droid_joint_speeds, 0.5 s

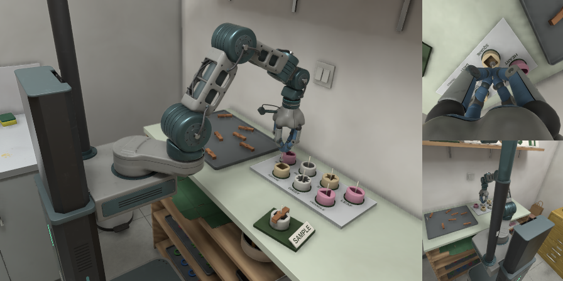R joints 52 -49 26 98 0 56 -6, 568 -146 128, 0 0 -100, 100 7 0, 0, tips 0 -8 158, 9 0 158, 0 8 158, -8 0 159. Torso joints 590. Base. Camera -273 -868 713, 51 72 -47, 82 -57 3

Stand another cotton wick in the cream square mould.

[0.01, 0.02, 0.02, -0.01, 0.00, -0.02, -0.03, 1.00, 0.000, 0.000, 0.000, 0.000, 0.000, 0.000, 0.003, 0.001, 0.000, 0.000, 0.000, 0.000, 0.000, 0.000, 0.000, 0.000]
